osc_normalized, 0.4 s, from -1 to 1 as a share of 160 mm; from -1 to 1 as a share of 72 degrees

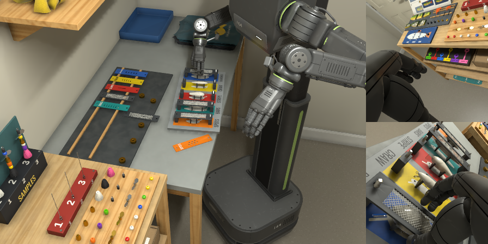R 128 -317 872, 1 1 -100, 61 80 1, 42, tips 13 11 105, 20 66 105, 5 66 105, -8 33 56, -18 33 49. L 380 390 1207, 0 0 -100, -99 -17 0, 81, tips 13 10 103, 18 -89 104, 3 -90 105, -11 -90 102, -24 -88 86. Base. Camera 958 1016 1963, -35 -65 -67, -87 49 -2

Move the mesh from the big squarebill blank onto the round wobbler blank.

[-0.001, -0.002, 0.001, 0.003, 0.004, 0.000, 0.19, -0.001, -0.006, 0.001, 0.000, -0.015, 0.000, 0.000, -0.041, 0.000, 0.000, 0.000, 0.000, 0.000, 0.000, 0.000, 0.000, 0.000, 0.000, 0.000, 0.000, 0.000, -1.00, 0.000, 0.000, 0.000, 0.000, 0.000, 0.000, 0.000, 0.000, 0.000, 0.000, 0.000, 0.000, 0.000, 0.000, 0.000, 0.000, 0.000, 0.000]
